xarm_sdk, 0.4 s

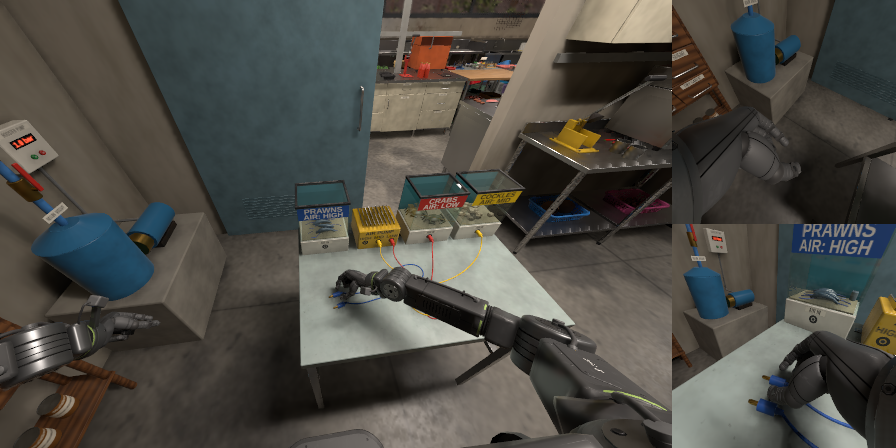R 501 -72 44, -11 58 -80, 97 24 4, 14, tips 13 20 104, 13 58 105, 5 36 63, -8 34 56, -18 33 50. L 426 404 143, 31 -56 -77, -54 -77 34, 15, tips 13 -20 104, 13 -59 105, 5 -36 62, -8 -34 56, -18 -33 50. Base. Camera 135 -10 683, 72 -10 -68, -13 -99 0
right.set_servo_cartesian([500.8, -72.3, 44.0, 177.0, -36.4, 106.0])
right.set_gripper_position(151)
right.move_thumb(12.8, 20.3, 104.2)
right.move_index(13.2, 57.9, 104.8)
right.move_middle(5.5, 36.5, 62.9)
right.move_ring(-8.2, 33.7, 55.9)
right.move_little(-18.1, 32.7, 50.4)
left.set_servo_cartesian([426.1, 403.7, 142.7, 156.0, -32.9, -21.4])
left.set_gripper_position(159)
left.move_thumb(12.7, -20.0, 104.5)
left.move_index(12.9, -59.0, 105.3)
left.move_middle(4.8, -36.3, 62.3)
left.move_ring(-8.0, -33.6, 55.6)
left.move_little(-17.9, -33.0, 49.8)
base.move(0.0, 0.0, 0.0)

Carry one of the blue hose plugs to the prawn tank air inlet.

right.set_servo_cartesian([513.8, -67.8, 16.6, 177.0, -36.4, 106.0])
right.set_gripper_position(157)
right.move_thumb(12.7, 19.9, 104.7)
right.move_index(13.2, 58.5, 104.9)
right.move_middle(5.4, 35.9, 62.4)
right.move_ring(-7.5, 33.7, 55.6)
right.move_little(-17.5, 32.9, 50.1)
left.set_servo_cartesian([426.3, 403.6, 142.6, 156.0, -32.8, -21.4])
left.set_gripper_position(160)
left.move_thumb(13.0, -19.5, 104.4)
left.move_index(12.8, -59.0, 105.0)
left.move_middle(4.7, -36.5, 62.6)
left.move_ring(-8.1, -33.6, 55.7)
left.move_little(-17.4, -33.3, 49.2)
base.move(0.0, 0.1, 0.0)
